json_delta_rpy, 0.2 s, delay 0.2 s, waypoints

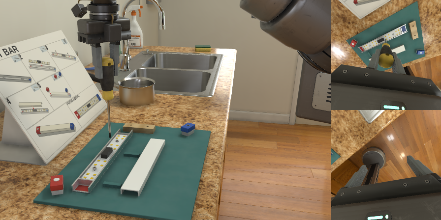R 409 -376 312, 0 0 -100, 0 -100 0, 110. L 543 272 223, 2 0 -100, -29 -96 0, 31. Camera -13 859 427, 52 -78 -35, -83 -55 0

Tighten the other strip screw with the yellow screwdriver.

{"right": {"position": {"x": 0.1, "y": -0.3, "z": 0.1}, "rotation": {"roll": 0.0, "pitch": 0.0, "yaw": -0.2}}, "left": {"position": {"x": -9.7, "y": 23.5, "z": 0.0}, "rotation": {"roll": 0.0, "pitch": 0.1, "yaw": 49.9}, "grip": 0.00}}
